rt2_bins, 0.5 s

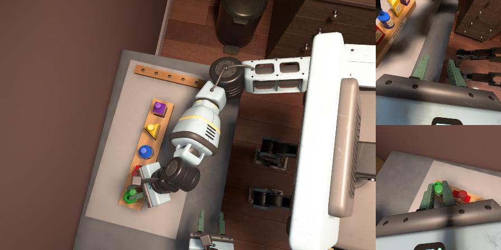R 608 160 167, 65 37 -67, 49 -87 -1, 18. L 372 181 190, 5 -70 -71, -100 -8 1, 42. Base. Camera 453 90 1076, 4 -17 -98, -98 -19 -1

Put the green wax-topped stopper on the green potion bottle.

0 126 137 115 128 128 128 255 128 128 128 128 128 128 157 128 128 128
